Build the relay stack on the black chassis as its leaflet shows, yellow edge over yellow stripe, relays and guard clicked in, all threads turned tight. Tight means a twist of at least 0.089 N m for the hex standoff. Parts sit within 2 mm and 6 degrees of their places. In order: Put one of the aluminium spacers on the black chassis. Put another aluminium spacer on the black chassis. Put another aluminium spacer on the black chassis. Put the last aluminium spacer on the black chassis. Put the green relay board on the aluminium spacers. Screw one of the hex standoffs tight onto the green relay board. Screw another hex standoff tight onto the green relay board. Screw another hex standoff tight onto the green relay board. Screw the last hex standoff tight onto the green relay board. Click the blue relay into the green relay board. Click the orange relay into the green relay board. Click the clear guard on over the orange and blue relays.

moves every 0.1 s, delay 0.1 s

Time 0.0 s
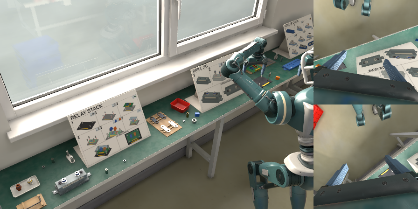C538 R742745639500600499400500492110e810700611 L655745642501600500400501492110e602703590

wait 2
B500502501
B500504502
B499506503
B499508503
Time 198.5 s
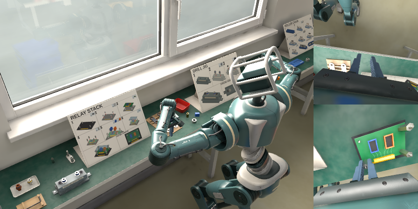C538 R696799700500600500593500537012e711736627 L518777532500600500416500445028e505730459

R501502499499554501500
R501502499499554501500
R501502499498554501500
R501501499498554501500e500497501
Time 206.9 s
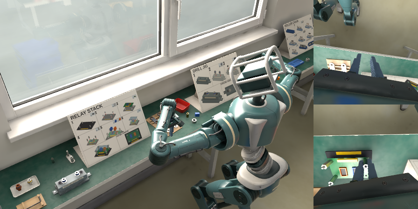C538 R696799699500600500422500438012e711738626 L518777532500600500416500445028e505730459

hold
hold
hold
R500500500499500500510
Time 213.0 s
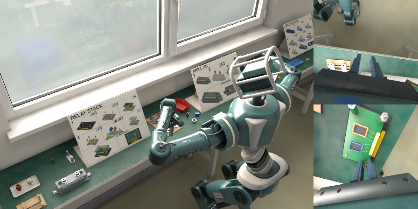C538 R696799699500600500584500445012e711738626 L518777532500600500416500445028e505730459

R501500500499555501500
R501500500499555501500
R501500500499555500500
R501500500500555500500
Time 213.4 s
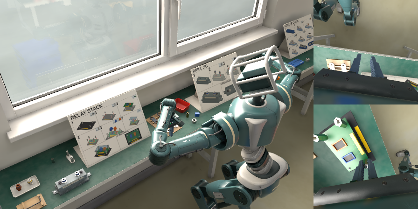C538 R696799699500600500518500402012e711737627 L518777532500600500416500445028e505730459

R501500500500554500500
R501500500499554500500
R501500500499555501500
R501500500499555501500
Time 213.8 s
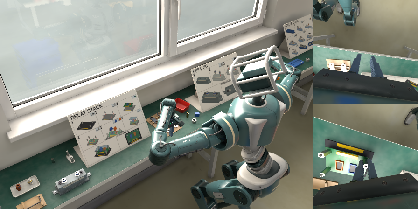C538 R696799699500600500442500418012e711737627 L518777532500600500416500445028e505730459

R501500499499543500500
R501500499500521500500
R501500499500506500500
hold
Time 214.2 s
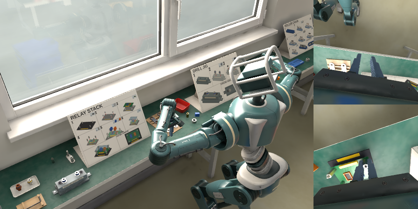C538 R696799699500600500415500447012e711738626 L518777532500600500416500445028e505730459

hold
R501500499500499500510
R501500499500499500509
hold
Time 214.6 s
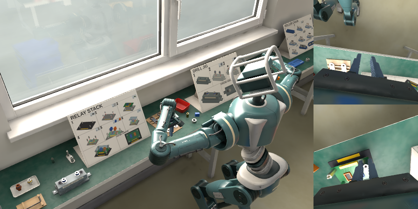C538 R696799699500600500415500447021e712738626 L518776532500600500416500445028e505730459

hold
R499500501500488500500
R499500500500467500500
R499500500500451500500e500497501
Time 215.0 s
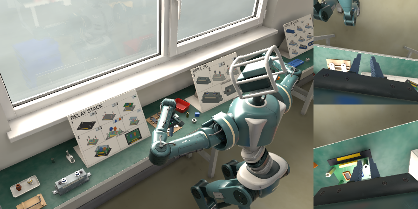C538 R696799699500600500429500430021e711738626 L518777532500600500416500445028e505730459

R500500500500446500500
R500499500501445500500
R500500500501445499500
R501500500501445499500
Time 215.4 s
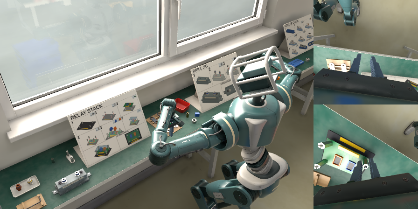C538 R696799699500600500501500400021e711737626 L518776532500600500416500445028e505730459

R500500500500445500500
R500500500500446500500
R500500500501446500500
R500500500501446500500
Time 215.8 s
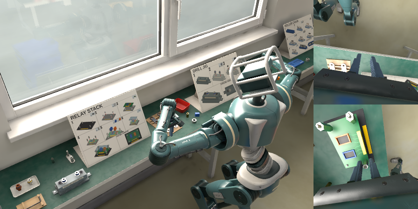C538 R696799699500600500573500432021e711737626 L518776532500600500416500445028e505730459

R500500500501446500500
R500500500501445500500
R500500500501445499500e500497500 Le501500500
R500500500501445499500
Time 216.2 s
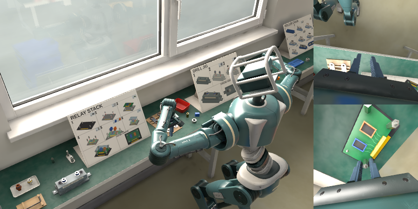C538 R696799699500600500600500505021e712737626 L518777532500600500416500445028e505730459

R500500500500445500500
R501500500500446500500
R500500500500446500500
R500500500501446500500
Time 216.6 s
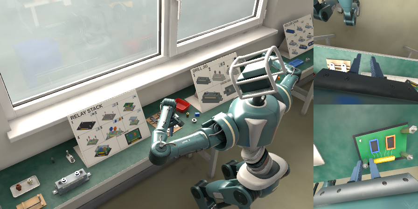C538 R696799699500600499566500575021e711737626 L518777532500600500416500445028e505730459

R499500500501445500500
R500500500501445500500
R500500500501445499500
R500500500501446499500
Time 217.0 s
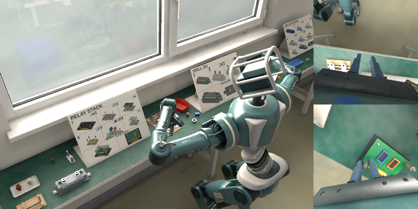C538 R696799699500600500490500600021e712738626 L518777532500600500416500445028e505730459

R500500500500446500500
R500500500500445500500e499497502
R500500501500445500500
R500500500501458500500
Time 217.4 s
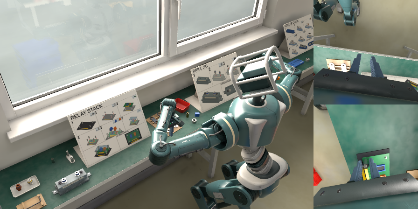C538 R696799699500600500422500562021e711737627 L518776532500600500416500445028e505729459

R500501500500479500500
R500500500
hold
R500500500500500500479
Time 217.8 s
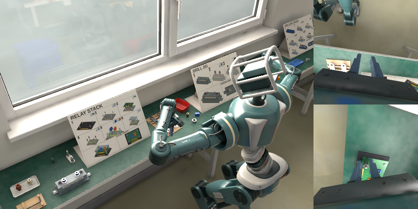C538 R696799699500600499412500547021e711737627 L518777532500600500416500445028e505729459

hold
hold
hold
R500500500500512500500
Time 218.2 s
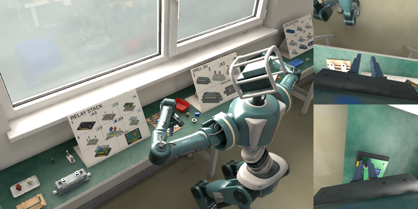C538 R696799699500600499411500546012e711737627 L518777532500600500416500445028e505729459

R500500500500534500500
R500500500500549500500
R500500500500554500500
R500500500499555500500
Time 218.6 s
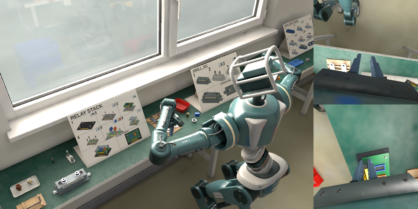C538 R696799699500600500455500589012e711737626 L518777532500600500416500445028e505729459

R500500500499555501500
R500500500500554501500
R500500500500554500500
R500500500499555500500
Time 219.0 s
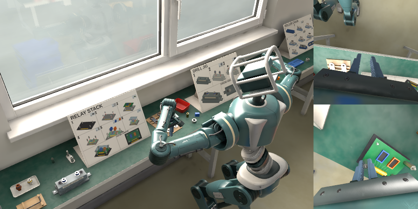C538 R696799699500600500533500594012e711738626 L518776532500600500416500445028e505729459

R500500500499555501500e500497501
R500500500500555501500
R500500500499554500500
R500500500499554501500
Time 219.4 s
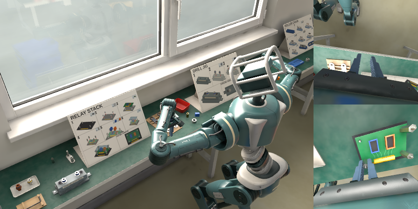C538 R696799699501600500591500541012e711737627 L518777532500600500416500445028e505729459

R500500500500554501500
R500500500499555501500
R500500500499555501500
R500500500499555501500
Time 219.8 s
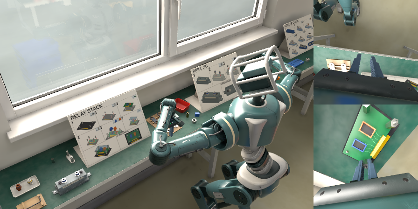C538 R696799699500600500593500463012e711737627 L518777532500600500416500445028e505729459

R500500500499555501500
R501500500499555501500
R501500500500554500500
R501500500500554500500e500496500 Le501500500
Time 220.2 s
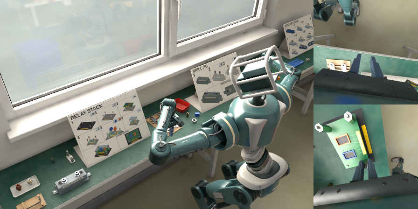C538 R696799699500600500538500408012e711738627 L518777532500600500416500445028e505729459

R501500500499555500500
R501500500499555501500
R500500500500554501500
R500500500500555500500
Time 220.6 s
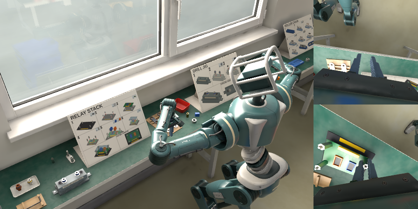C538 R696799699500600500460500408012e711737627 L518776532500600500416500445028e505729459

R501500500499555500500
R501500500499542501500
R500500500500521500500
R500500500500506500500
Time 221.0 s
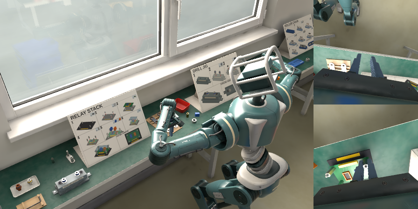C538 R696799699500600500416500446012e711737626 L518777532500600500416500445028e505729459

hold
hold
R501500500500500500510
R501500500500500500509
hold
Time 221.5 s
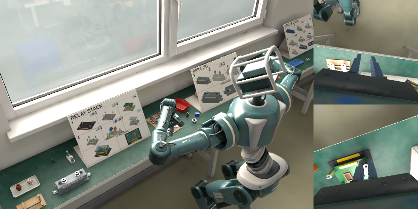C538 R696799699500600500415500447018e711737626 L518777532500600500416500445028e505729459

hold
R499500500500488500500
R499500500500466500500
R500500499500451500500
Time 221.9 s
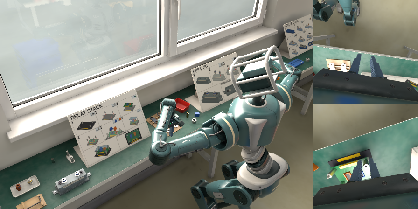C538 R696799699500600500423500436021e711737627 L518777532500600500416500445028e505729459

R500500499500446500500
R500500500501445500500
R500500501501445500500
R500500500501446499500
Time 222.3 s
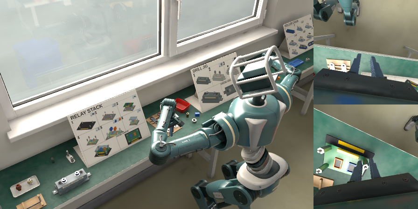C538 R696799699500600500492500400021e711738626 L518777532500600500416500445028e505729459

R500500500501446499500e500497500 Le501500500
R500500500501445500500
R500500500500445500500
R500500500500445499500
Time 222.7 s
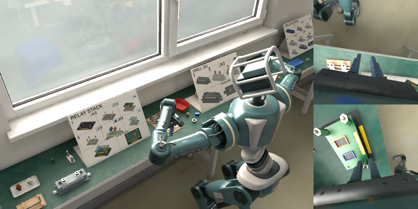C538 R696799699500600500566500425021e711737626 L518777532500600500416500445028e505729459

R500500500501446500500
R500500500501446500500
R500500500501445500500
R500500500500445500500
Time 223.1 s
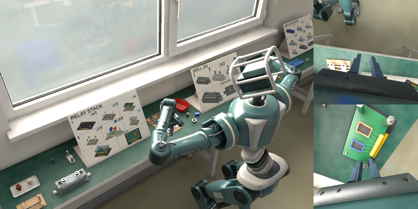C538 R696799699500600500600500495021e711737626 L518776532500600500416500445028e505729459

R500500500500445500500
R500500500501446500500
R500500500501446500500
R500500500501445499500e501498500
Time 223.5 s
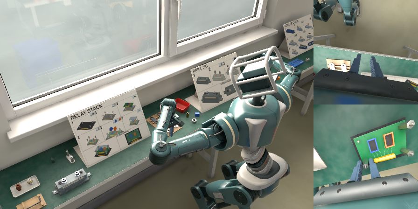C538 R696799699500600500573500569021e711738626 L518777532500600500416500445028e505729459

R500500501501445499500
R500500500500446500500
R500500500500446500500
R500500500501446500500
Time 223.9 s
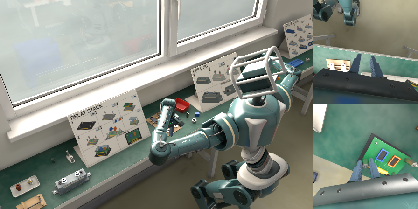C538 R696799699500600499501501600021e711738627 L518777532500600500416500445028e505729459

R500500500501445500500
R500500500500445500500
R500500500500445499500e500496501
R500500500501458499500
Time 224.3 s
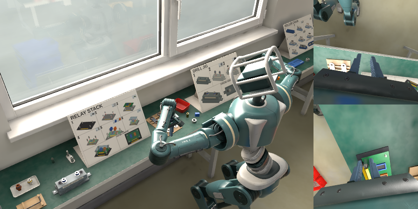C538 R696799699500600499428500570021e711737627 L518777532500600500416500445028e505729459

R500500500500479500500
hold
hold
R500499500500500500479
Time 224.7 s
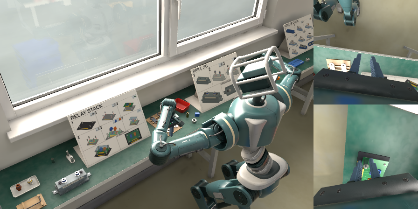C538 R696800699500600499411500546021e711737627 L518777532500600500416500445028e505729459

hold
R500500500
hold
hold
